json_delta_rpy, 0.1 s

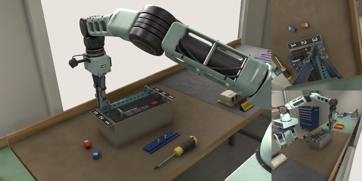R 661 109 146, 0 0 -100, 99 -10 0, 9. Base. Camera -154 602 639, 70 -57 -44, -65 -76 -6

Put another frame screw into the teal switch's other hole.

{"arm": {"position": {"x": 0.5, "y": 0.5, "z": -2.5}, "grip": 0.00}}
